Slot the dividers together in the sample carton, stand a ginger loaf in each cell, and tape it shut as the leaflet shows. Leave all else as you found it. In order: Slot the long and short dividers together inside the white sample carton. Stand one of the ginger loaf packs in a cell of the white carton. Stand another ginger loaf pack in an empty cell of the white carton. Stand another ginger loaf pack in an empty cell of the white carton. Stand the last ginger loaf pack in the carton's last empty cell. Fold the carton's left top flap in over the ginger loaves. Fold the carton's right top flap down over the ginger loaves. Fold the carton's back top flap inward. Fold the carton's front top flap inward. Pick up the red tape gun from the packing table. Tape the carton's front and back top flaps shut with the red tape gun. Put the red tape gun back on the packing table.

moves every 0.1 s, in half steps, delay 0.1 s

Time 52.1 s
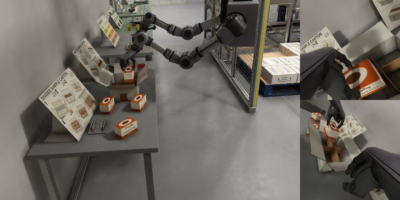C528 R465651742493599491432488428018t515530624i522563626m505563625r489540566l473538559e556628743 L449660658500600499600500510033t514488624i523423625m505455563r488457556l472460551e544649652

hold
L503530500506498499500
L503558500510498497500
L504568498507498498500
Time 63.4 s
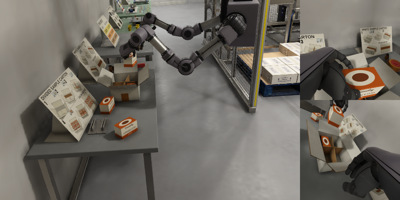C528 R465651742493599490432488428018t515530624i522563626m505563625r489540566l473538559e556628743 L453635654510579561599495491033t514487624i523422626m505455562r488457556l472460551e538646619

B511521500
B517534500
B519538500
B517534500
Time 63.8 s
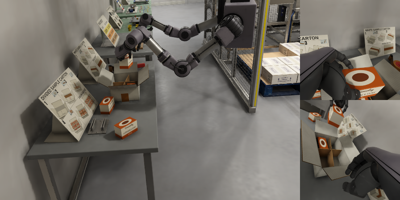C528 R457651733493599490432488428018t515530624i522563626m505563625r489540566l473538559e550628737 L445636646510579561599495491033t514487624i523422626m505455562r488457556l472460551e532646613

B511521500
hold
hold
hold
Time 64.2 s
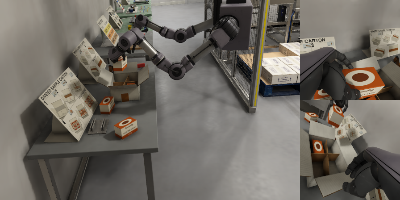C528 R451651726493599491432488428018t515530624i522563626m505563625r489540566l473538559e542628728 L439635639510579561599495491033t514487624i523422626m505455562r488457556l472460551e524646604

hold
hold
hold
hold
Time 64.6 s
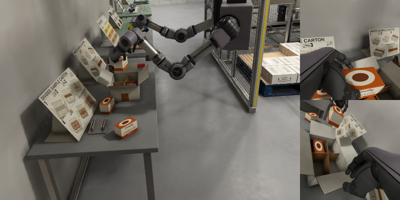C528 R452651727493599490432488428018t515530624i522563626m505563625r489540566l473538559e543628729 L439635639510579561599495491033t514487624i523422626m505455562r488457556l472460551e524646605

hold
hold
L488522546500496500500
L476546590500490500500
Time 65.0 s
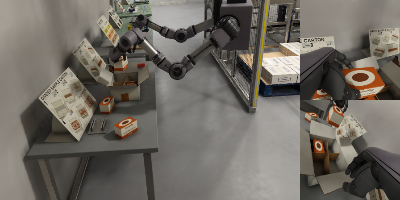C528 R452651727493599490432488428018t515530624i522563626m505563625r489540566l473538559e543628728 L439636640509579561600495491033t514487624i523422626m505455562r488457556l472460551e524646604

L474558616500488500500
L474556613500488500500
L471554607502488501500
L471554607502488501500
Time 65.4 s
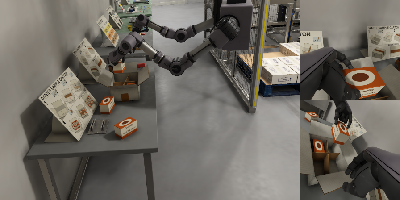C528 R452651727493599491432488428018t515530624i522563626m505563625r489540566l473538559e543628729 L433648664505579561600495499033t514487624i523422626m505455562r488457556l472460551e527648625

L473554611500488500500
L476552607499490502500
L485530566
hold
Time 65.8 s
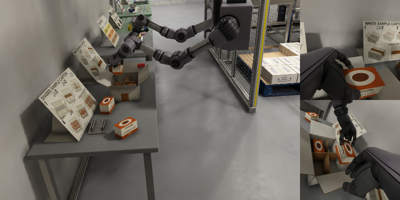C528 R452651727493599491432488428018t515530624i522563626m505563625r489540566l473538559e543628728 L428660686501579562600494506033t515487624i523422626m505455562r488457556l472460551e529644642

L498500499
L500500500500498500500
hold
hold
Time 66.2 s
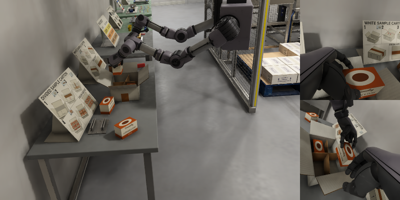C528 R452651727493599490432488428018t515530624i522563626m505563625r489540566l473538559e543628728 L427660686499579561600495507033t515487624i523422626m505455562r488457556l472460551e529644644

hold
hold
L502526494513496500500
L504552488521494499500
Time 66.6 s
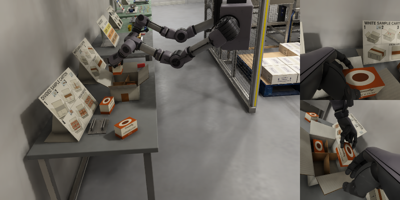C528 R452651727493599490432488428018t515530624i522563626m505563625r489540566l473538559e543628728 L427660687499578562600495508033t515487624i523422626m505455562r488457556l472460551e529644644

L504558488515496497500
L501548496506498499500
L497550500
L502554501
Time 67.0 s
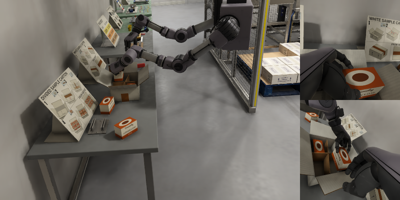C528 R452651727493599490432488428018t515530624i522563626m505563625r489540566l473538559e543628728 L428672685498572569599493510033t515487624i523422626m505455562r488457556l472460551e532650640

L503552500
L503550500
L500542500
L500540500
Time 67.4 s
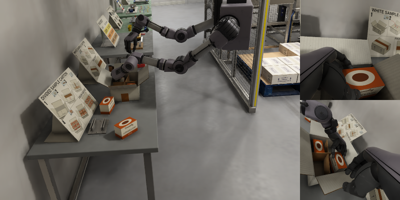C528 R452651727493599490432488428018t515530624i522563626m505563625r489540566l473538559e543628728 L428684685498572569599493510033t515487624i523422626m505455562r488457556l472460551e534651640

L500532500
L501526498
L500514500
hold
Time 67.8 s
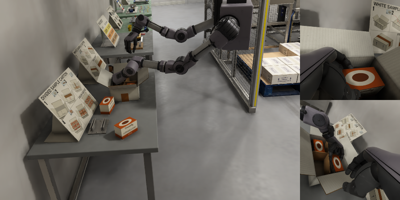C528 R452651727493599490432488428018t515530624i522563626m505563625r489540566l473538559e543628728 L428690685498572569599493510033t515487624i523422626m505455562r488457556l472460551e534652639

hold
L500504500t505470494i497530492
Lt502489499i499510499
Lt500501500i500499500
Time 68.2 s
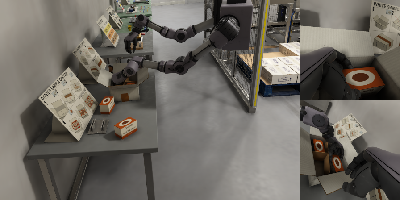C528 R452651727493599490432488428018t515530624i522563626m505563625r489540566l473538559e543628728 L428690685497572569599494510034t515487624i523422626m505455562r488457556l472460551e534652639

hold
hold
Lt500500499i500499500
Lt500502500i500497500
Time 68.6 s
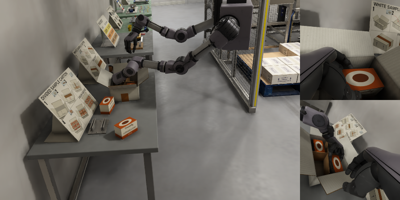C528 R452651727493599490432488428018t515530624i522563626m505563625r489540566l473538559e543628728 L428690685497572569599494510037t515489624i523420626m505455562r488457555l472460551e534652639

Lt500503500i500497500
Li500497500
Li500496499
Lt500502499
Lt500506499i501493499m500500502r500501502l500501502
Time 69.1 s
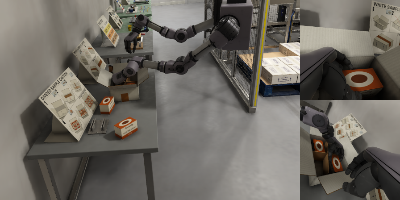C528 R452651727493599490432488428018t515530624i522563626m505563625r489540566l473538559e543628728 L428691685497572569599494510039t515491624i524419626m505455562r488457555l472460551e534652639

Lt500505499i501492499m500503506r500501505l501502505
Lt499504500i501491499m500501507r500503507l501502506
Li501491499m500500512r500502509l500502505
Li501492499m500499510r500500508l500501503
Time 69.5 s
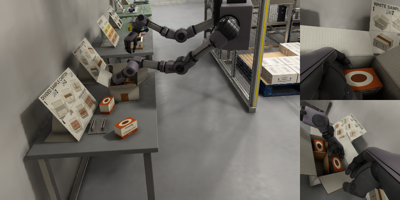C528 R452651727493599490432488428018t515530624i522563626m505563625r489540566l473538559e543628728 L428690685498572569599494510040t517492624i524417625m505457567r488459560l473462556e534652639

Lt497503500i501493500m500499510r500499508l500500502
Lr500499507
L500502500t496504500m500499504r500500506l500500501
L500488500m500499503
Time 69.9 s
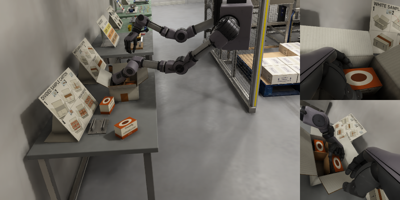C528 R452651727493599490432488428018t515530624i522563626m505563625r489540566l473538559e543628728 L428690685498572569599493510040t517490624i524413626m505456578r489460567l473462559e534652639

L502472501t496504500
L499452502t497503500i500497500m500500496r500500503
L497444500t500499500i500499500m500501494r500500497
L500460500t502497500i500504500m500501494r500500495
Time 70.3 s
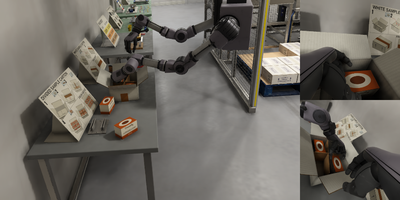C528 R452651727493599490432488428018t515530624i522563626m505563625r489540566l473538559e543628728 L428685685498572569599493510046t513494624i525409625m505455580r489460572l473462559e534652640

Li499507500
hold
Li500504500r500500499
hold
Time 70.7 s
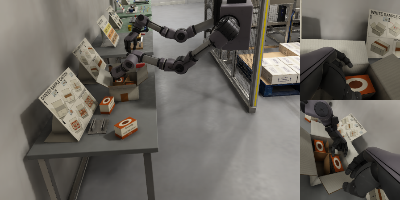C528 R452651727493599490432488428018t515530624i522563626m505563625r489540566l473538559e543628728 L429680685498572569599493510040t515491624i524415625m505456574r489460567l473462559e534652640

hold
L500450497t500503500i500498500
L500404490500502500500t500506500i500494500
L502402464495506504500t500508500i501493500
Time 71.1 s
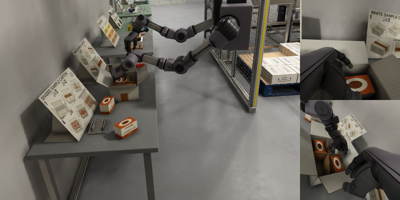C528 R452651727493599490432488428018t515530624i522563626m505563625r489540566l473538559e543628728 L429676685498572569599493510040t515491624i524416625m505456574r489460566l473462559e534651640

L508434433489512504500
L516458407485516503500
L517474389484518505500i500499500
L517478382482520507500
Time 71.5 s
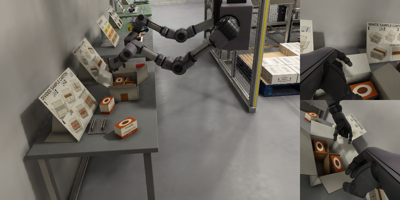C528 R452651727493599490432488428018t515530624i522563626m505563625r489540566l473538559e543628728 L430660672501577564600497503051t515499624i524409625m505456574r489460566l473462559e531651633

L518478381482522507500
L519480379481522508500
L518482381481522505500
L517482382481520505500
